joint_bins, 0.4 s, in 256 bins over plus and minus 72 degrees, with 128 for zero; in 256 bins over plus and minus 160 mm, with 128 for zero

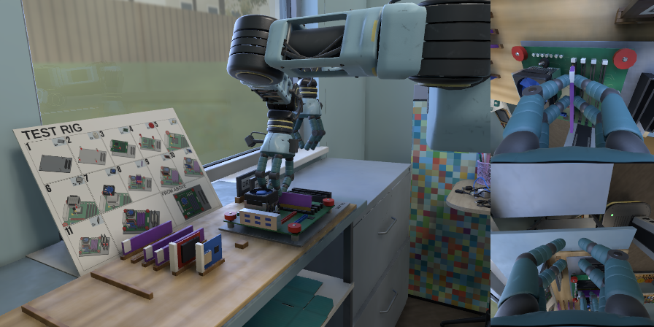R joints 98 55 -103 95 -80 79 39, 506 -249 134, 0 13 -99, -100 2 0, 17, tips 19 -17 131, 19 16 132, -19 17 131, -19 -17 131. L joints 94 4 -109 79 -87 87 -15, 458 15 75, 0 27 -96, 1 -96 -27, 0, tips 18 7 131, 19 -8 131, -19 -8 131, -19 7 130. Torso joints 679. Base. Camera -5 783 342, 56 -80 -22, -82 -56 -5

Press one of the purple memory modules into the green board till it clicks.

128 128 128 128 128 128 128 39 128 128 128 128 128 128 128 128 128 128 128 128 128 128 128 128 128 128 128 0 128 128 128 128 128 128 128 128 128 128 128 128 128 128 128 128
